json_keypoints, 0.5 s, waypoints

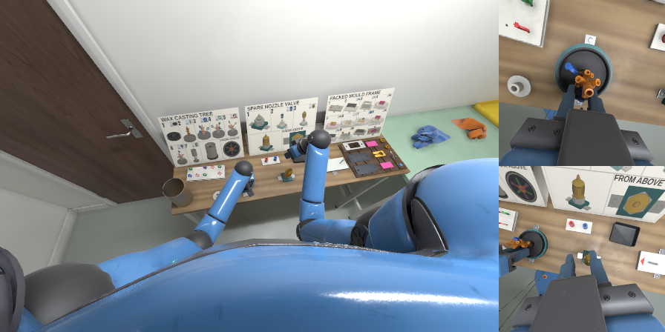R 510 -283 218, 39 15 -91, 35 -94 0, 30. L 473 -45 68, 21 1 -98, 1 -100 0, 27. Base. Camera 97 -12 875, 50 -9 -86, -17 -99 0
{"right": {"points": [463.6, -300.1, 327.0, 501.9, -259.2, 218.0, 519.1, -305.8, 217.9]}, "left": {"points": [448.1, -45.7, 185.4, 473.3, -68.9, 67.9, 472.6, -21.4, 68.0]}, "base": [0.0, 0.0, 0.000]}

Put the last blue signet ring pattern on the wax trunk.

{"right": {"points": [463.5, -300.0, 327.1, 501.8, -259.1, 218.1, 519.0, -305.7, 218.0]}, "left": {"points": [442.0, -16.3, 223.1, 461.1, -37.2, 104.1, 452.3, 9.5, 104.0]}, "base": [-0.1, -0.1, 0.000]}
